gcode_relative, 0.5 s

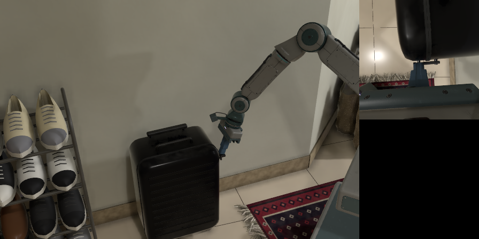R 650 54 454, 22 24 -94, 76 -65 1, 0. Camera 13 1352 1587, 45 -70 -56, -86 -51 -5

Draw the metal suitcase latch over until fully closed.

G91 G1 X-0.7 Y0.7 Z-17.0 A0.0 B0.0 C0.0 S0.4
